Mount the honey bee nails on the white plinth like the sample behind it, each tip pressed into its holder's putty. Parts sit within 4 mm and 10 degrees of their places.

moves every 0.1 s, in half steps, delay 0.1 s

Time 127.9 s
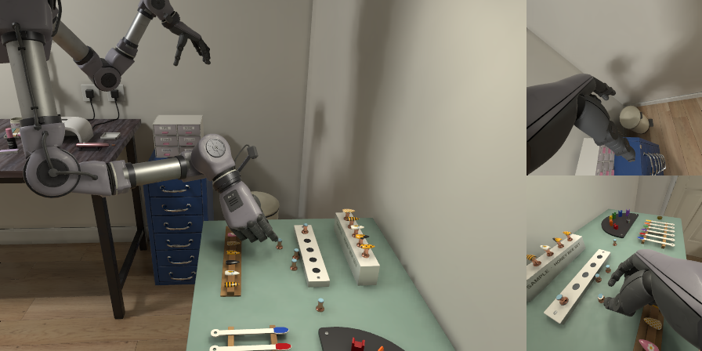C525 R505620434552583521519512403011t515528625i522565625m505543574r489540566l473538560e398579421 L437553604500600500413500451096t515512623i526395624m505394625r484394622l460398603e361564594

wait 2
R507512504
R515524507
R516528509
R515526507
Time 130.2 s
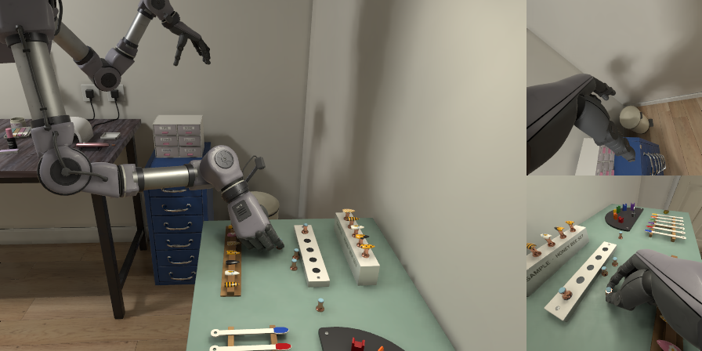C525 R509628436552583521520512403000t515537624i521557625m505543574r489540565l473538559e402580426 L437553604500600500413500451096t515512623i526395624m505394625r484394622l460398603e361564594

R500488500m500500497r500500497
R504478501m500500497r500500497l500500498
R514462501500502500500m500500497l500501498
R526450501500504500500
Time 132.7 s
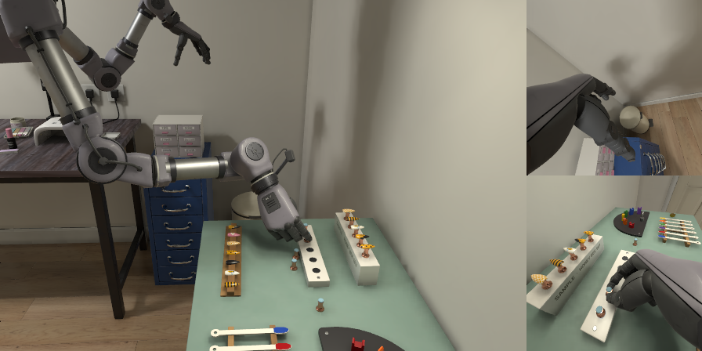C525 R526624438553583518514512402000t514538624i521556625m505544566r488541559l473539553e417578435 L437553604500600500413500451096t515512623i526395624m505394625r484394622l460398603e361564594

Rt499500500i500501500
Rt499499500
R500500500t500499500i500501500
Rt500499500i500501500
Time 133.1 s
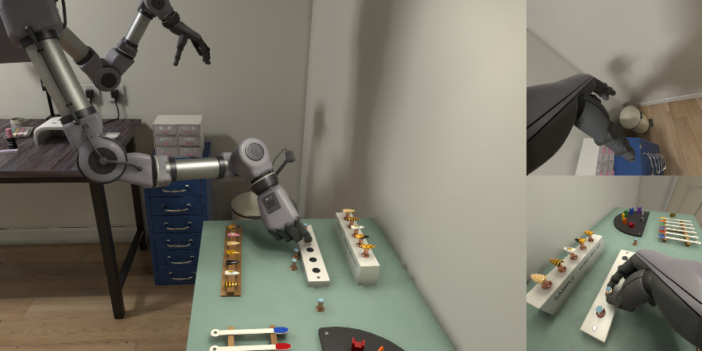C525 R526624438553583518514512402000t514536624i521558625m505544566r488541559l473539553e417578435 L437553604500600500413500451096t515512623i526395624m505394625r484394622l460398603e361564594

Rt500497500i500503500
Rt501493500i501506500m500500502r500499502l500499502
Rm500499505r500499505l500499504
Rm500500505r500499505l500499504
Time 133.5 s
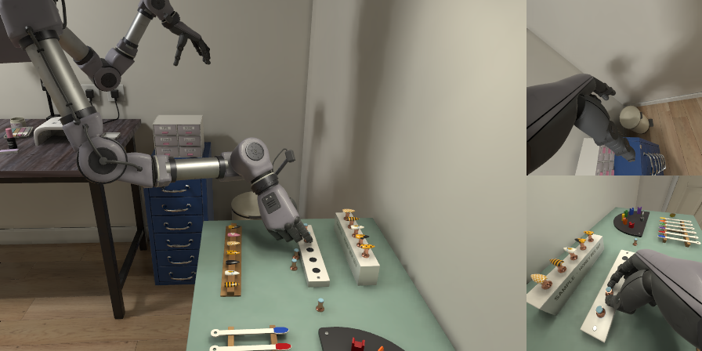C525 R526624438553583518514512402007t515532624i522562626m505544568r489541560l473538555e417578435 L437553604500600500413500451096t515512623i526395624m505394625r484394622l460398603e361564594

Rt500498500m500500505r500500504l500500503
Rm500500503r500500503l500500502
R498498500
R495490497l500500501
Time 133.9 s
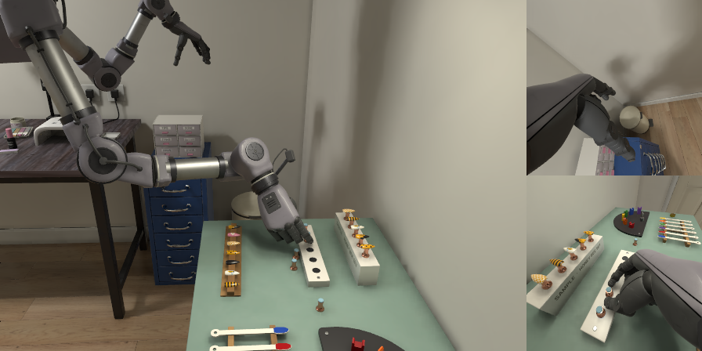C525 R526624438553583518514512402010t515529624i522564626m505544574r489540565l473538559e417578435 L437553604500600500413500451096t515512623i526395624m505394625r484394622l460398603e361564594

R491480494
R483470484500498500500
R475466472
R473474460500498500500
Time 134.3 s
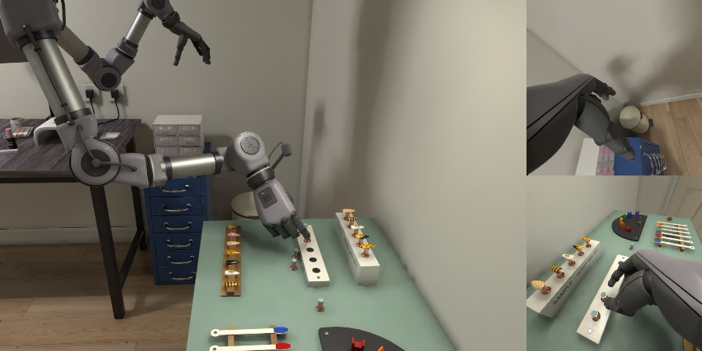C525 R523619436553583519515512402010t515529624i522564626m505544574r489540566l473538559e415578431 L437553605500600500413500451096t515512623i526395624m505394625r484394622l460398603e361564594

R473484454500496500500
R472496449500496500500
R472506447502496498500
R476512448
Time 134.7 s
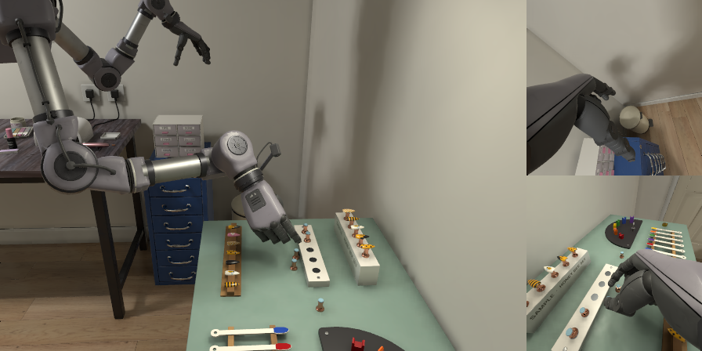C525 R516616425553583520517512402010t515529624i522564626m505544574r489540566l473538559e409575417 L437553604500600500413500451096t515512623i526395624m505394625r484394622l460398603e361564594

R479516451500498500500
R485516464500498500500
R492512480500498500500
R496510489
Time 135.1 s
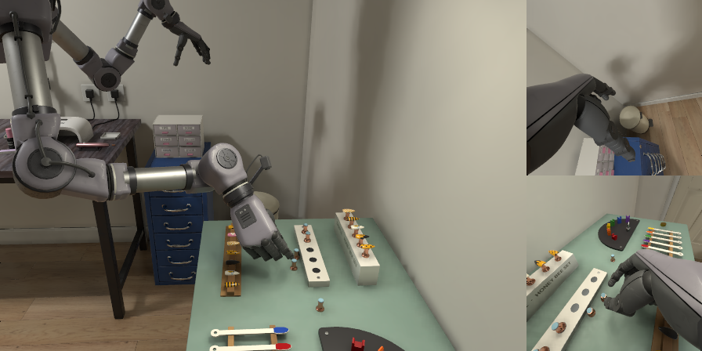C525 R512619416553582521519513403010t515529624i522564626m505544574r489540566l473538559e405570405 L437553604500600500413500451096t515512623i526395624m505394625r484394622l460398603e361564594

R499506496
R498502498
hold
hold
hold
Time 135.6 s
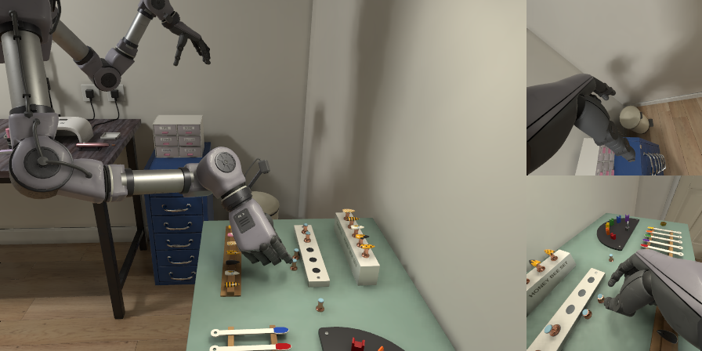C525 R512620415553582521520513403010t515529624i522564626m505544574r489540566l473538559e404569404 L437553604500600500413500451096t515512623i526395624m505394625r484394622l460398603e361564594

R507512506
R514524509
R518530512
R517528508
R511520504
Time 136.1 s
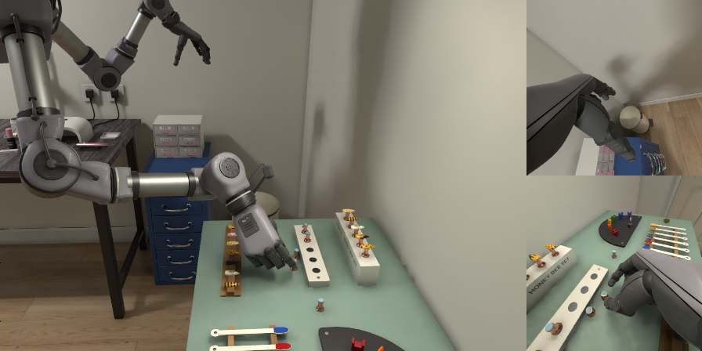C525 R514624416553582522520513403010t515529624i522564626m505544574r489540566l473538559e406572409 L437553605500600500413500451096t515512623i526395624m505394625r484394622l460398603e361564594

R507510504
R504506503
hold
hold
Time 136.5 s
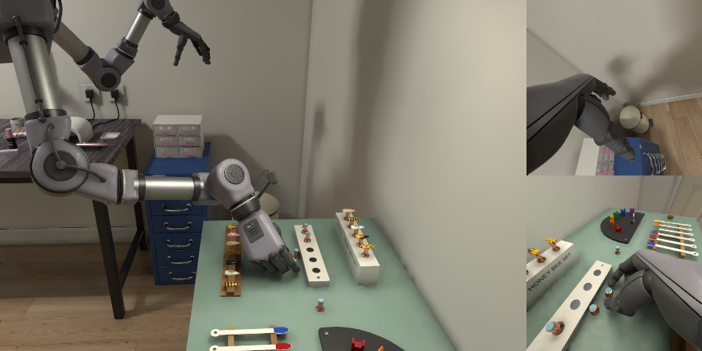C525 R516628417553582521520513403010t515529624i522564626m505544574r489540566l473538559e407574413 L437553604500600500413500451096t515512623i526395624m505394625r484394622l460398603e361564594

hold
Rt500503500i499496500
Rt500505500i499495500
Ri499495500
Rt500504500i499494500
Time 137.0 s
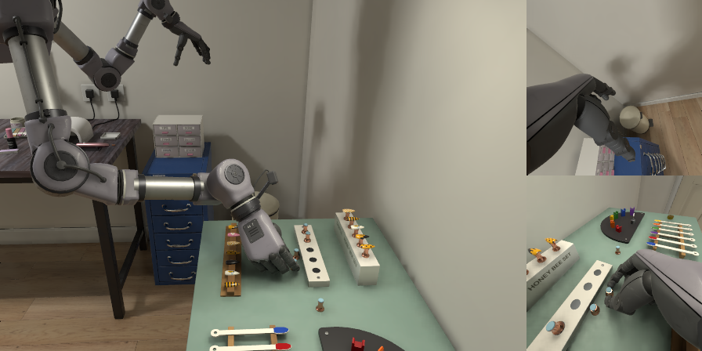C525 R516628418553582521520513403005t515532624i522560626m505544574r489540566l473538559e407574413 L437553604500600500413500451096t515512623i526395624m505394625r484394622l460398603e361564594

Rt500504500i499494500
Rt500504500i499494500
Rt500501500
Rt501504498i500494497m500500499r500500499l500500499
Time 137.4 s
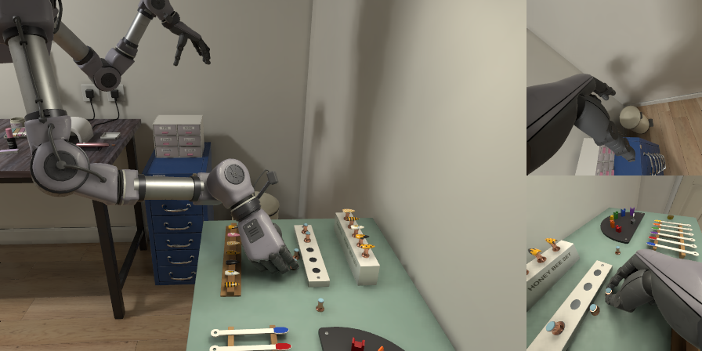C525 R516628417553582521520513403000t515535625i521555627m505544574r489540566l473538559e407574413 L437553604500600500413500451096t515512623i526395624m505394625r484394622l460398603e361564594

Rt501506498i499494497m500500497r500500497l500500497
Rt501508498i499494498
R500494500t501506499m500500497r500500497l500500498
R500484502m500500497l500501498
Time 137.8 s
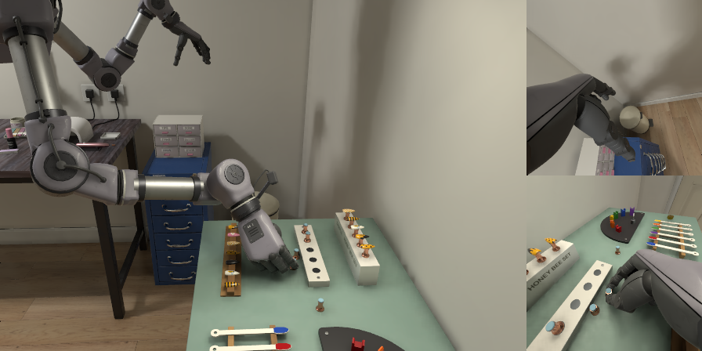C525 R516628417553582521519513403000t514536624i521555626m505544571r489540563l473538557e407574413 L437553604500600500413500451096t515512623i526395624m505394625r484394622l460398603e361564594

R503470505r500501498
R508456512500502500500
R515456526500504500500
R525468540500506500500
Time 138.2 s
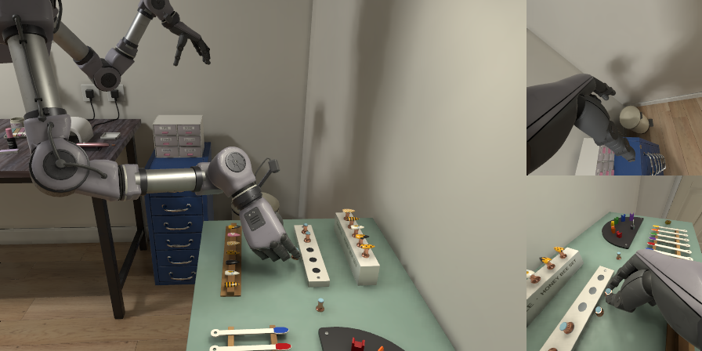C525 R517620419553582521518513403000t514536624i521554626m505544568r489541561l473539555e408572411 L437553604500600500413500451096t515512623i526395624m505394625r484394622l460398603e361564594

R525488540500506500500
R517498528
R509504518500502498500
R504504509
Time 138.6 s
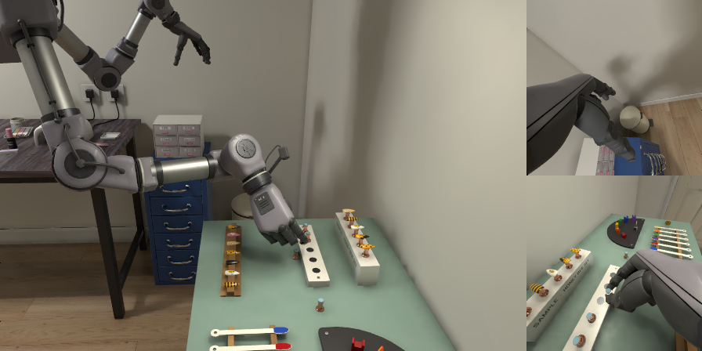C525 R522617426554582519515513402000t514536624i521554626m505544568r488541561l473539555e413575420 L437553605500600500413500451096t515512623i526395624m505394625r484394622l460398603e361564594

R503502505
hold
hold
hold
R508506502
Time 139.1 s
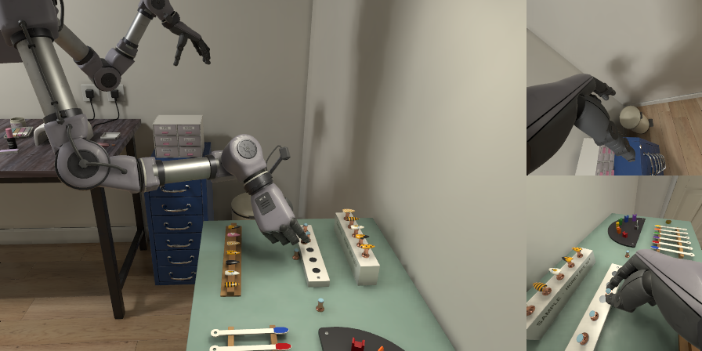C525 R523618427554582519515513402000t514536624i521554626m505544568r488541561l473539555e413575422 L437553604500600500413500451096t515512623i526395624m505394625r484394622l460398603e361564594

R515510505
R515514505
R511518504
R508520502
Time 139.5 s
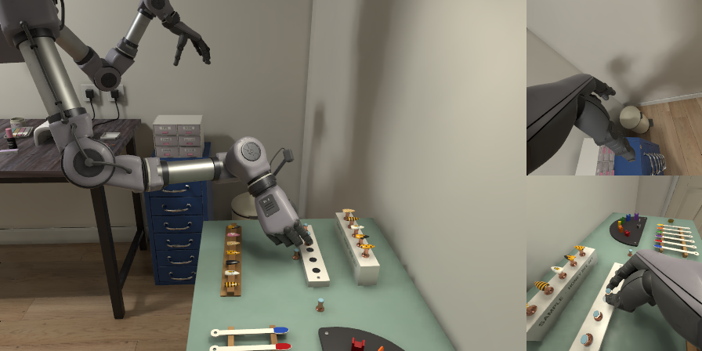C525 R525620428554582519515513402000t514536624i521554626m505544568r488541561l473539555e415576424 L437553605500600500413500451096t515512623i526395624m505394625r484394622l460398603e361564594

R504518501
R502512500
R500508500
R500504500
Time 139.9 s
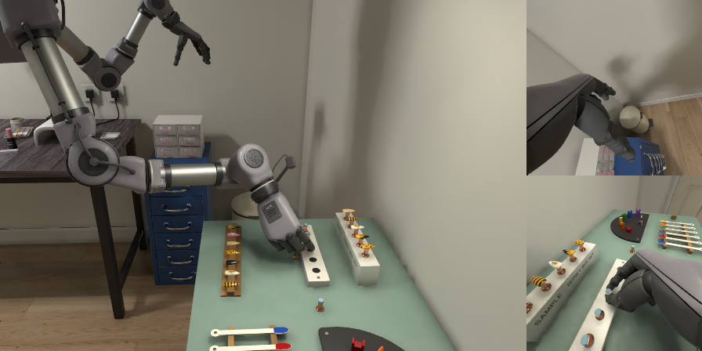C525 R526624428554582519515513402000t514536624i521554626m505544568r488541561l473539555e416576427 L437553604500600500413500451096t515512623i526395624m505394625r484394622l460398603e361564594

hold
hold
R500502500500500502500t501503499i500497499
Rt499500500i500500501
Rt500499500
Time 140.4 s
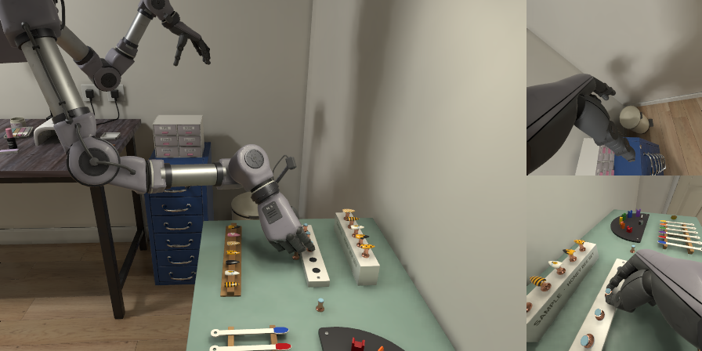C525 R526624428554582519515513402000t514535624i521554626m505544568r488541561l473539555e416576427 L437553604500600500413500451096t515512623i526395624m505394625r484394622l460398603e361564594

Ri500501500
Rt500499500
Rt500499500i500502500
Rt500495500i500505500
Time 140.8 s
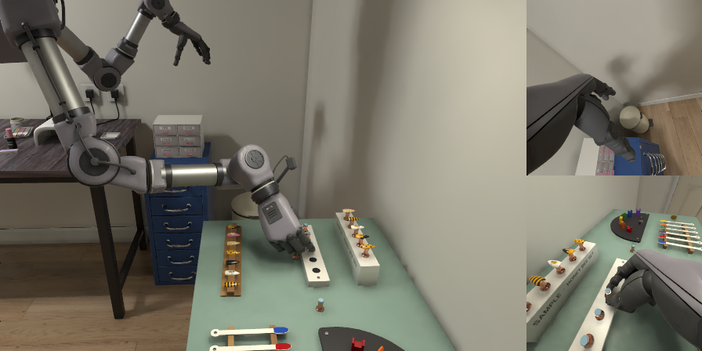C525 R526624428554582519515513402001t514534625i521555626m505544568r488541561l473539555e417576427 L437553604500600500413500451096t515512623i526395624m505394625r484394622l460398603e361564594

Rt501492500i501509499m500500503r500499503l500499502
Rt501494500i501508499m500500504r500499504l500499503
Rt501498500m500500504l500499503
Rt500501500m500500503r500500502l500500502
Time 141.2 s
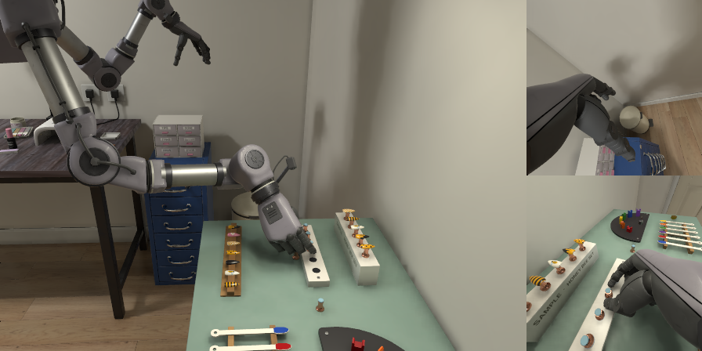C525 R526624428554582519515513402012t515527625i522564625m505544572r489540564l473538557e417576427 L437553604500600500413500451096t515512623i526395624m505394625r484394622l460398603e361564594

Rl500500502
R498494500t500501500r500500501
R493484496
R483474494500506500500
R471462492500514500500
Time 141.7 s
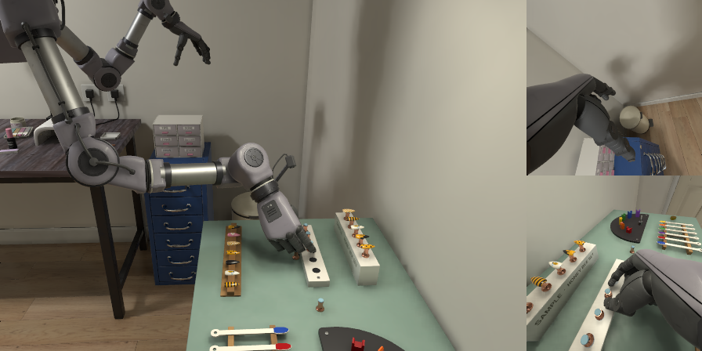C525 R526622428554582519515513402011t515528625i522565625m505543574r489540566l473538560e416576426 L437553605500600500413500451096t515512623i526395624m505394625r484394622l460398603e361564594

R458468494500522500500
R450492496500526500500
R457512499500526500500
R473518501500520500500
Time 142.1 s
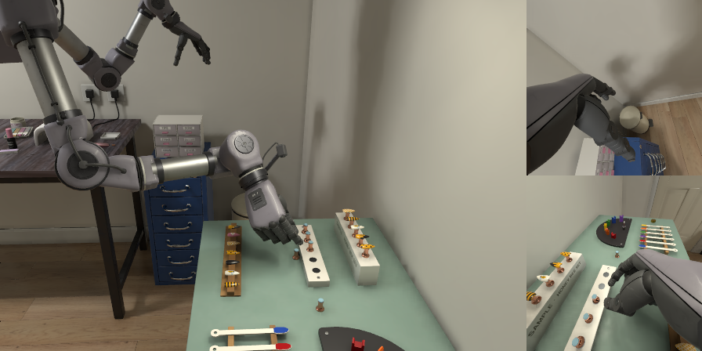C525 R519616427556582512503513401011t515528625i522565625m505543574r489540566l473538560e411577424 L437553604500600500413500451096t515512623i526395624m505394625r484394622l460398603e361564594

R489516502500512500500
R496510499
R498506500
hold
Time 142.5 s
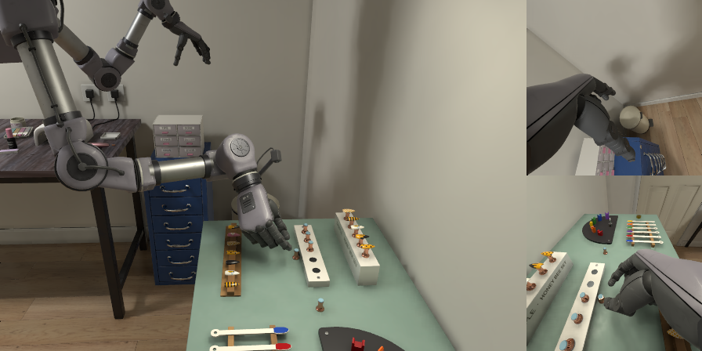C525 R513620426557582505490513401011t515528625i522565625m505543574r489540566l473538560e410578427 L437553604500600500413500451096t515512623i526395624m505394625r484394622l460398603e361564594

hold
hold
R508512502
R518524504
R521528506
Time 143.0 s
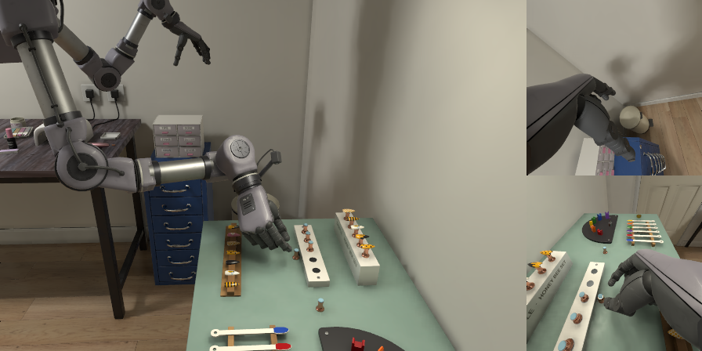C525 R514621426557582505490513401011t515528625i522565625m505543574r489540566l473538560e410578427 L437553604500600500413500451096t515512623i526395624m505394625r484394622l460398603e361564594

R518526504
R512518500
R508512502
R504506503
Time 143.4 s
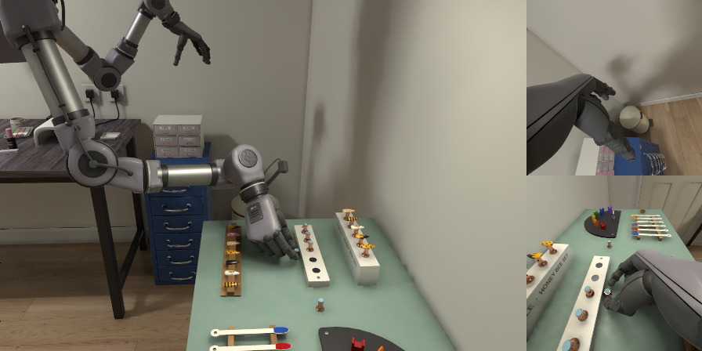C525 R517626427557582505490513401011t515528625i522565625m505543574r489540566l473538560e414578432 L437553604500600500413500451096t515512623i526395624m505394625r484394622l460398603e361564594

hold
hold
hold
Rt500504500i500497500
Rt500506500i499496500
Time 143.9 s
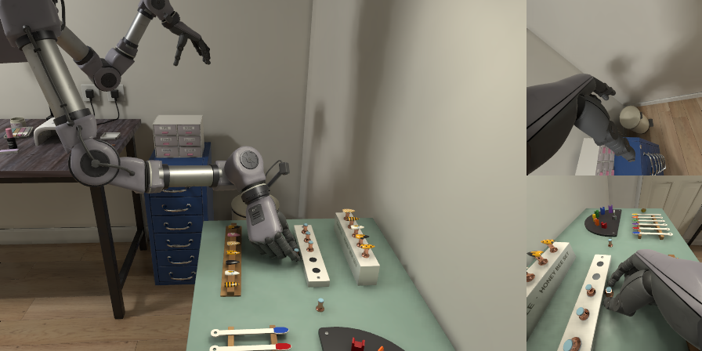C525 R518628428557582505490513401011t515528625i522565625m505543574r489540566l473538560e414578432 L437553604500600500413500451096t515512623i526395624m505394625r484394622l460398603e361564594

Ri499495500
Rt500505500i499495500
Rt500505500i499495500
Rt500505500i499495500
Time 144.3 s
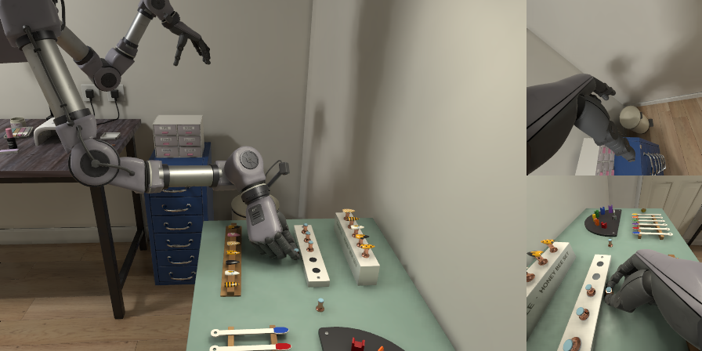C525 R518628428557582505490513401001t515535625i521559626m505543574r489540566l473538560e414578432 L437553604500600500413500451096t515512623i526395624m505394625r484394622l460398603e361564594

Rt500505500i499495500
Rt501504498i500496498
Rt501506497i499494497m500500497r500500497l500500498
hold
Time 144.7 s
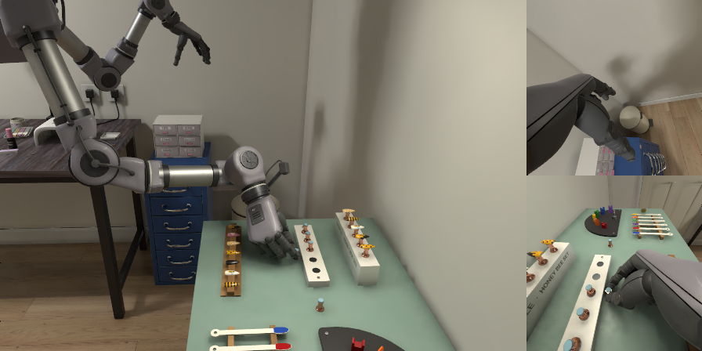C525 R518628427557582505490513401000t515537625i521556626m505544574r489540566l473538560e414578432 L437553604500600500413500451096t515512623i526395624m505394625r484394622l460398603e361564594

R500494500t501507498i499493498m500500497r500500497l500500497
R502484500m500500497r500500497
R503472496500496500500t502507499m500500497l500500498
R506458489500488500500t502506499m500500497r500501498l500501498
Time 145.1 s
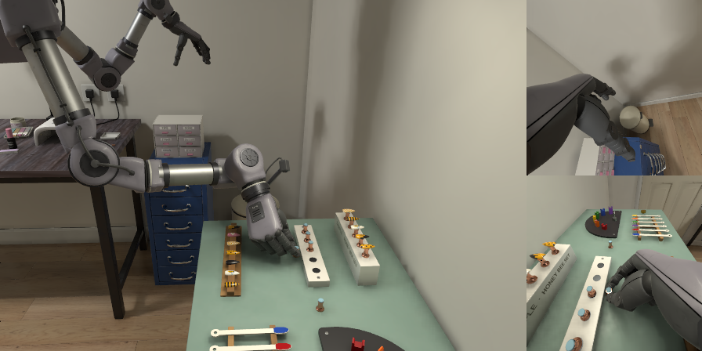C525 R518626428557582505490513401000t514538624i521556626m505544570r489540562l473538556e414578432 L437553604500600500413500451096t515512623i526395624m505394625r484394622l460398603e361564594

R511456476500478500500t502505499i499494498
R520468463500472500500
R520484461500474500500m500500501
R514496470500480500500
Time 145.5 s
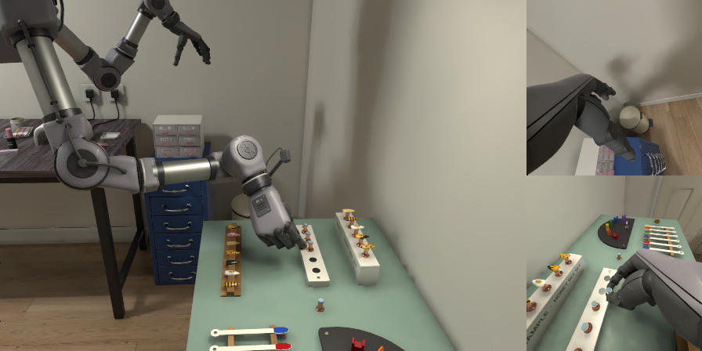C525 R521618423556582513505513401000t514538625i521556626m505544567r488541560l473539555e414575421 L437553604500600500413500451096t515512623i526395624m505394625r484394622l460398603e361564594

R508502483500488500500
R504504491
R503504496
hold
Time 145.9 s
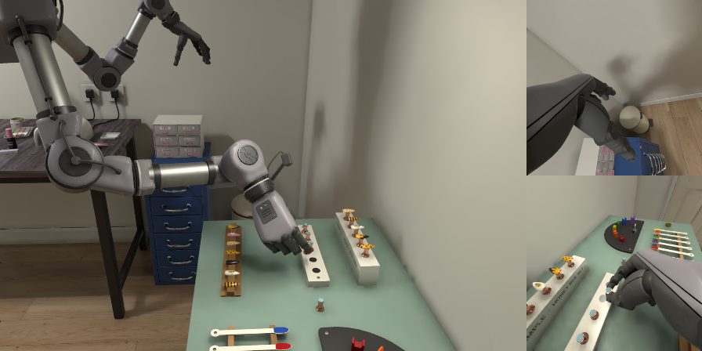C525 R523618419554582519515513402000t514538625i521556626m505544568r488541560l473539555e414572414 L437553605500600500413500451096t515512623i526395624m505394625r484394622l460398603e361564594

hold
R507504504
R515510507
R514514509
R511516506
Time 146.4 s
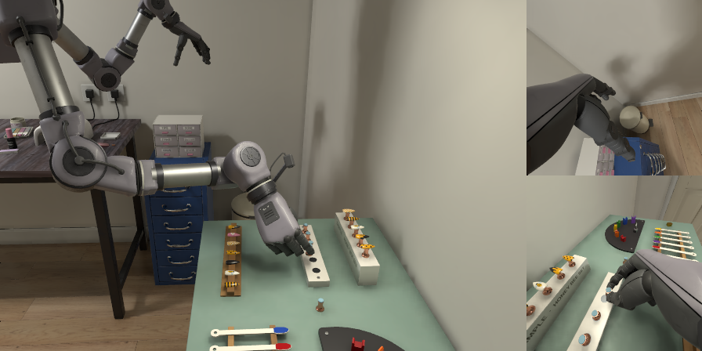C525 R525619419554582519515513402000t514538625i521556626m505544568r488541560l473539555e415573416 L437553604500600500413500451096t515512623i526395624m505394625r484394622l460398603e361564594

R508516502
R506518501
R502514500
R500508500
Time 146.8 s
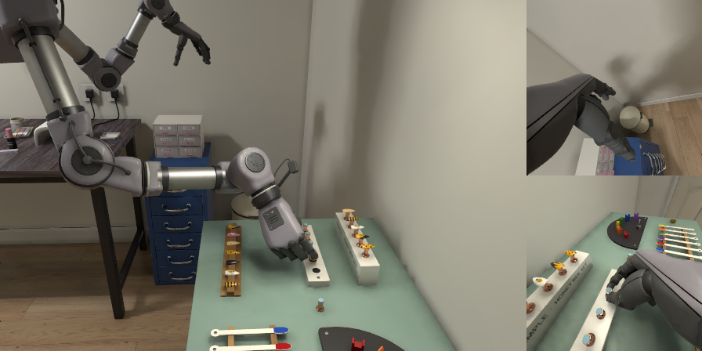C525 R527623420554582519515513402000t514538625i521556626m505544568r488541560l473539555e417574420 L437553604500600500413500451096t515512623i526395624m505394625r484394622l460398603e361564594

Rr500500501
R500502500
Rt500499501i500502501m500500506r500499506l500499505
Rt500502501i500498501
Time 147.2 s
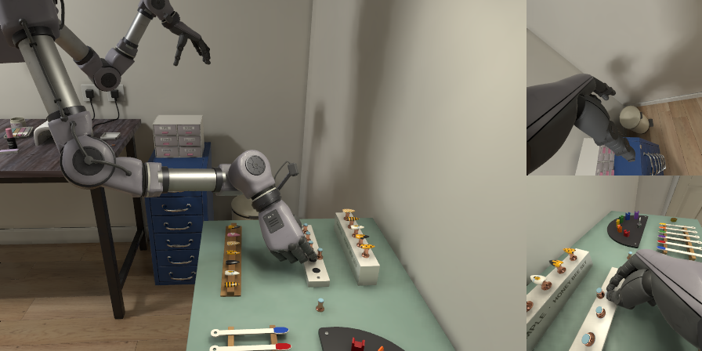C525 R527624420554582519515513402000t515541624i521552625m505544568r488541560l473539555e417574421 L437553604500600500413500451096t515512623i526395624m505394625r484394622l460398603e361564594

Rt500496501i500503501
Rt500493500i501506500
R500498500t500489499i501510499
Rt500491500i501510500
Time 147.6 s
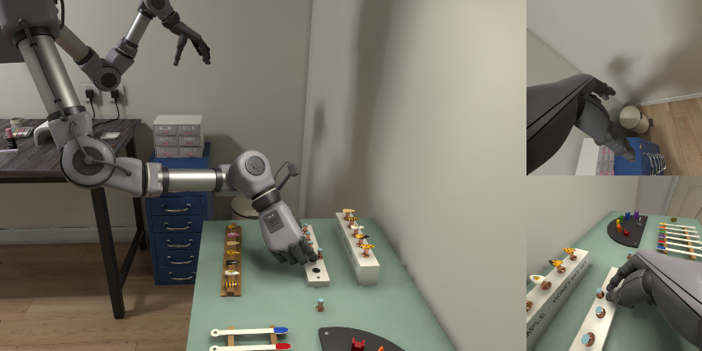C525 R527624420554582519515513402000t515538625i521555626m505544574r489540566l473538559e417574421 L437553604500600500413500451096t515512623i526395624m505394625r484394622l460398603e361564594

Rt500494500
hold
hold
hold
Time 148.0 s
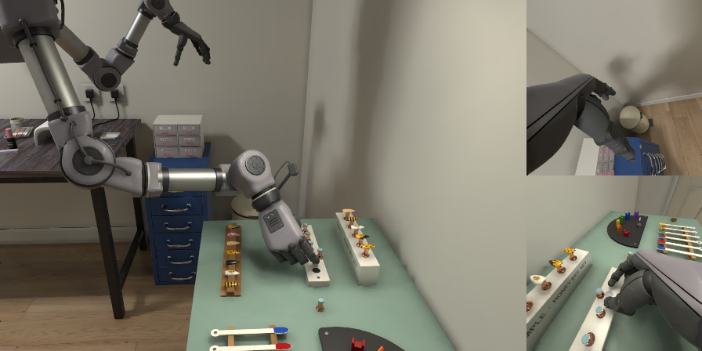C525 R527624420554582519514513402011t515529625i522565626m505544574r489540566l473538559e417574421 L437553604500600500413500451096t515512623i526395624m505394625r484394622l460398603e361564594

R500498500
R496490497
R491480492
R485468474
R482464456500498500500
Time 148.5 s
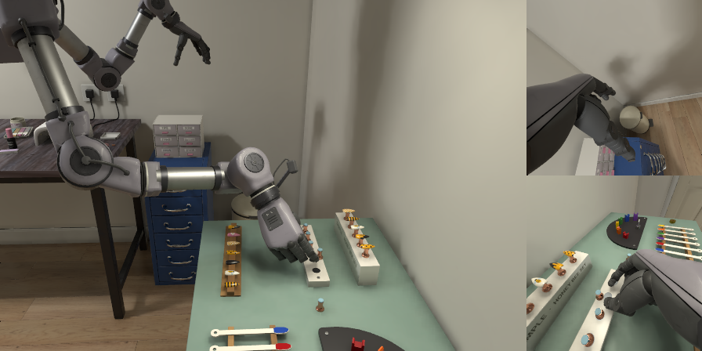C525 R526621419554582519515513402011t515528625i522565626m505544574r489540566l473538559e416573418 L437553604500600500413500451096t515512623i526395624m505394625r484394622l460398603e361564594

R485472434500496500500
R490486418502496500500
R494500409
R496508409500498500500
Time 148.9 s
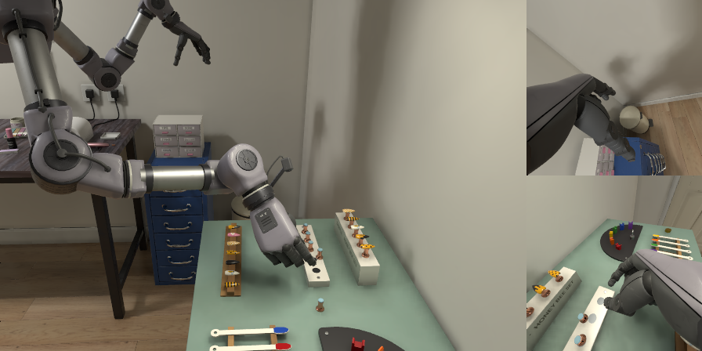C525 R523616406554582520516513402011t515528625i522565626m505544574r489540566l473538559e413565402 L437553604500600500413500451096t515512623i526395624m505394625r484394622l460398603e361564594

R497514424500496498500
R498516438
R501514457500498500500
R500510478500498500500
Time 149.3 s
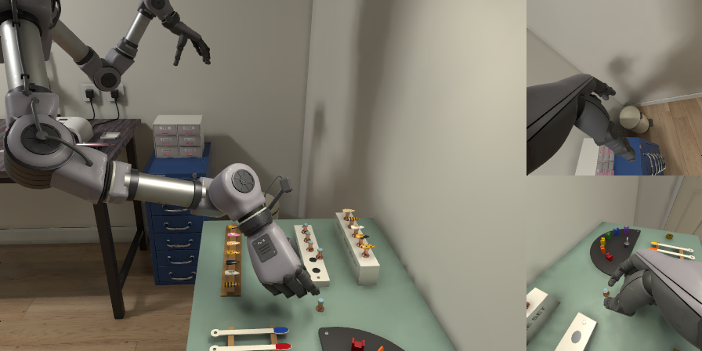C525 R522619389554581522519514403011t515528625i522565626m505544574r489540566l473538559e412557392 L437553604500600500413500451096t515512623i526395624m505394625r484394622l460398603e361564594

R500508488
R499506494
hold
hold
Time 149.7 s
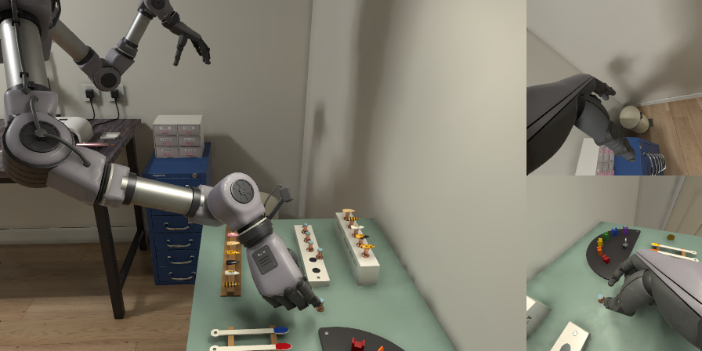C525 R522620385554581522520514403011t515528625i522565626m505544574r489540566l473538559e412556391 L437553604500600500413500451096t515512623i526395624m505394625r484394622l460398603e361564594

hold
R507512504
R515524507
R518528512
